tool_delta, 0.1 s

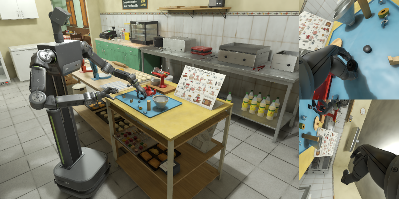R -239 545 1268, 96 19 -19, 26 -45 86, 26, tips 13 13 91, 13 66 91, 6 37 62, -8 34 56, -18 33 50. L -98 747 1654, 0 100 0, -92 0 40, 47, tips 13 -9 104, 20 -69 106, 5 -69 105, -8 -34 55, -18 -33 50. Base. Camera 765, -1 42 91, 100 3 0

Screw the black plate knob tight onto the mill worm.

R500500500500500500501t500500500i500500500m500500499r500500500l500500499 L500500503500500500501t500500500i500500500m500500500l500500500 B500500500
